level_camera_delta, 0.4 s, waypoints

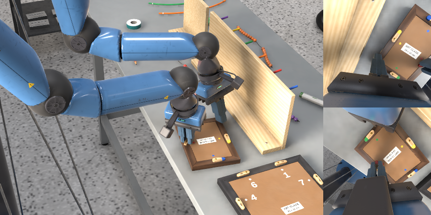R 71 915 1055, 10 97 24, 93 0 -37, 9. L 168 916 1142, 24 96 -11, -79 13 -59, 0. Base. Camera 946, 0 61 79, 100 0 0

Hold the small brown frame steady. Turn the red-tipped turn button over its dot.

R503502497499551501491 L499508500500500501500
